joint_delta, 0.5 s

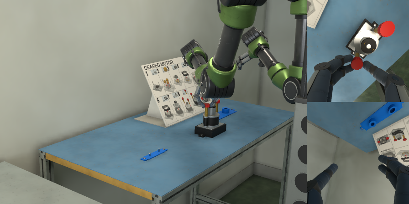R joints 25 -11 134 -51 -85 -76, 410 -499 263, 56 -47 -68, 60 80 -7, 89, tips 0 -54 145, 12 53 147, -12 53 147. L joints -40 24 82 42 -113 88, 421 -158 138, -1 0 -100, -84 -54 0, 18, tips 0 18 144, 12 -19 146, -12 -15 145. Torso joints 740. Base. Camera -541 1368 646, 61 -74 -27, -77 -64 1

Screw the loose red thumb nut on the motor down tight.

R500500500500500500501t500500500i500500500m500500500 L503470547494594635499t500499500i500501500m500501500 B500500500
